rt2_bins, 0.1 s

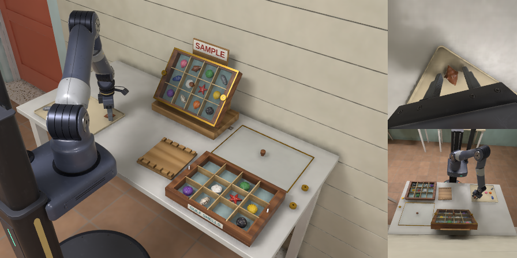R 449 277 821, 0 0 -100, -65 -76 -1, 51. Base. Camera -460 -880 1840, 64 47 -61, 61 -79 3

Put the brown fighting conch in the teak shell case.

0 128 128 128 128 128 128 186 128 128 128
